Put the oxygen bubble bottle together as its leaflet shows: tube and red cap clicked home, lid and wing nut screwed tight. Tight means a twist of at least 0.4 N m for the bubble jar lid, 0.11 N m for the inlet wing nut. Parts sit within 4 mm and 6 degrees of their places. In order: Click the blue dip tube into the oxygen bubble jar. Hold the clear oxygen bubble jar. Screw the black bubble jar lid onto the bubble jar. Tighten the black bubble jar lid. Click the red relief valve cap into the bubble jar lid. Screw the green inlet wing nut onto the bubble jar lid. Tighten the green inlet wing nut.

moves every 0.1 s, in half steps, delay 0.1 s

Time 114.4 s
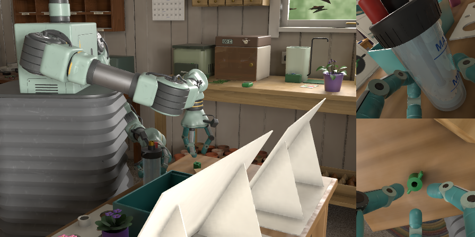C513 R515611594503600501402503480035t500475646i522512646m478513647e493549526 L486613551516515402401497483031t500558646i506496648m497496647e445603671

hold
hold
R503512497500498500500
R504526495500496500500
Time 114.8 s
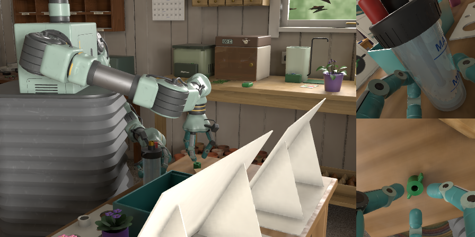C513 R515613594500600500401500483035t500475646i522512646m478513647e492550528 L486613551516515402401497483031t500558646i506496648m497496647e445603671

R504538495
R501538498
R498526499
R498512499
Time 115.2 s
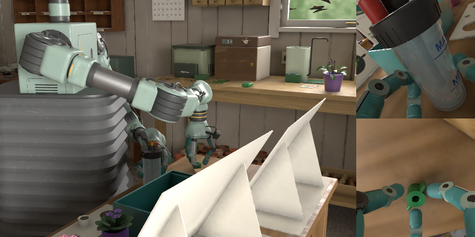C513 R516620594500600500402500481035t500475646i522512646m478513647e491553528 L486613551516515402401497483031t500558646i506496648m497496647e445603671

hold
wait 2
Rt500504500i496498500m504497500
R497500500
Rt500504500m504497500
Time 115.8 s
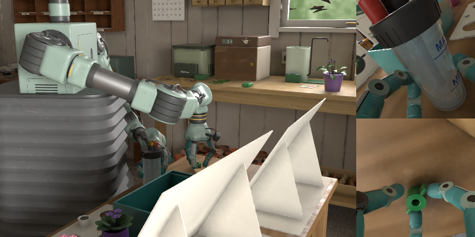C513 R516621594500600500402500481034t500475646i522512646m478513647e491554529 L486613551516515402401497483031t500558646i506496648m497496647e445603671

Rt500504500i496498500m505498500
Rt500504500m505498500
R498494499t500504500i496498500m505498500
R498476499501496498500t500502499i497498499m503498498
